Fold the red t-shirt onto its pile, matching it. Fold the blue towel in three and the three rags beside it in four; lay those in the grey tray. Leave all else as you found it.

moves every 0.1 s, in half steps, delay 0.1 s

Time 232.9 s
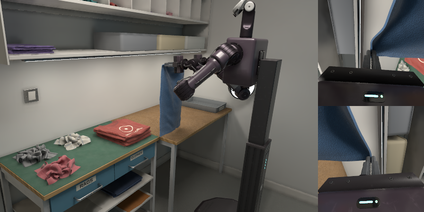C516 R554547708420510560492401507003e657596672 L513547654420511559509599494003e536569550

B502439499
B501442500
B501445500
B502447499
B502450499
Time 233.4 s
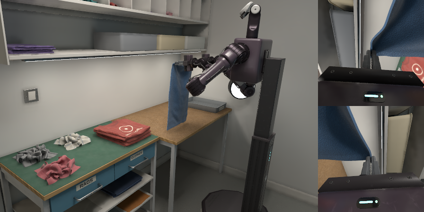C516 R573547735421510560492401507003e677596699 L532547682420511559508599494003e555569577

B501454500
B501458500
B501462500
B501466500
B501470500
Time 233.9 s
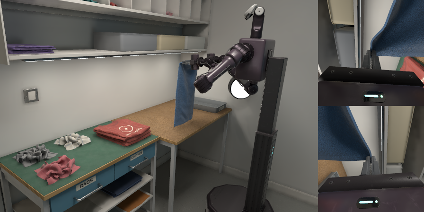C516 R587547755421510560492401507003e691596720 L546547701420511559508599493003e569569598

B501474500
B501478500
B500483499
B500488499
B500493500
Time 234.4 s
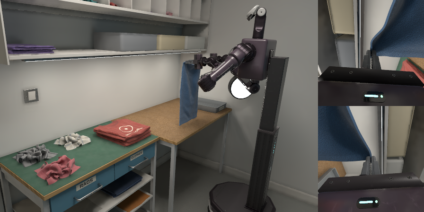C516 R594548766421510560492401507003e699596731 L553547712420511560508599493003e577569609

hold
hold
hold
hold
hold
